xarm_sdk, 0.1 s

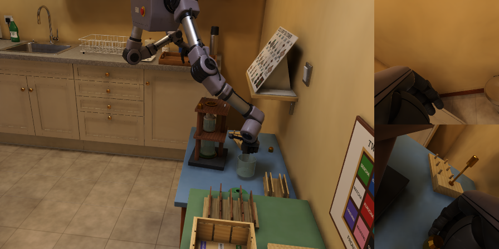R 235 -545 42, 0 0 -100, 71 70 0, 18, tips 14 30 125, 22 63 126, 5 63 125, -12 40 58, -27 39 53. L 346 284 320, 2 5 -100, -100 2 -2, 31, tips 15 -24 125, 23 -70 125, 5 -69 125, -11 -40 66, -27 -37 59. Base. Camera -669 -1572 792, 45 80 -40, 88 -47 5
right.set_servo_cartesian([234.7, -544.5, 42.0, -179.8, 0.1, 134.4])
right.set_gripper_position(158)
right.move_thumb(14.3, 29.9, 124.5)
right.move_index(21.8, 62.9, 126.0)
right.move_middle(5.0, 62.5, 124.8)
right.move_ring(-11.5, 40.5, 57.8)
right.move_little(-27.4, 38.5, 53.5)
left.set_servo_cartesian([346.2, 284.4, 320.2, -178.7, 2.9, -91.1])
left.set_gripper_position(271)
left.move_thumb(15.0, -23.9, 124.7)
left.move_index(22.5, -69.7, 125.4)
left.move_middle(5.0, -69.3, 124.8)
left.move_ring(-11.3, -40.0, 65.8)
left.move_little(-27.0, -37.4, 59.1)
base.move(0.0, 0.0, 0.0)

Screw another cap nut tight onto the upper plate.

right.set_servo_cartesian([235.0, -544.6, 42.0, -179.9, 0.1, 134.4])
right.set_gripper_position(24)
right.move_thumb(17.3, 51.8, 117.6)
right.move_index(20.9, 50.8, 122.1)
right.move_middle(5.0, 54.5, 121.3)
right.move_ring(-11.4, 40.9, 57.0)
right.move_little(-27.4, 39.8, 51.2)
left.set_servo_cartesian([346.5, 284.3, 320.3, -178.7, 2.9, -91.1])
left.set_gripper_position(273)
left.move_thumb(15.0, -23.8, 124.7)
left.move_index(22.6, -68.8, 125.4)
left.move_ring(-11.6, -40.6, 65.4)
left.move_little(-27.4, -37.2, 58.4)
base.move(-0.2, 0.1, 0.0)
